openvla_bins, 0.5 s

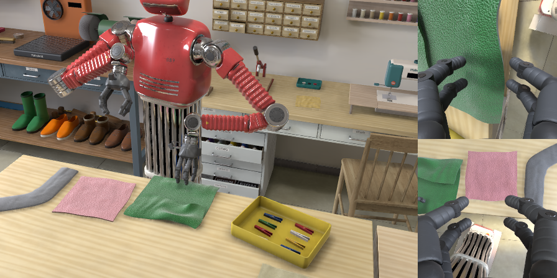R -375 -110 1803, -12 99 -9, -99 -10 14, 49, tips 18 -33 146, 18 32 147, -18 33 147, -18 -33 147. L -94 162 1850, -13 98 14, 28 -9 95, 60, tips 18 38 147, 18 -38 147, -18 -38 147, -18 38 147. Camera 1074, 2 -87 -49

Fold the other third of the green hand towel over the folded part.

128 128 128 128 128 128 100 128 128 128 128 128 128 128 128 128 128 128 128 123 144 118 122 126 131 121 128 128 128 128 128 128 128 128 128 128 128 128
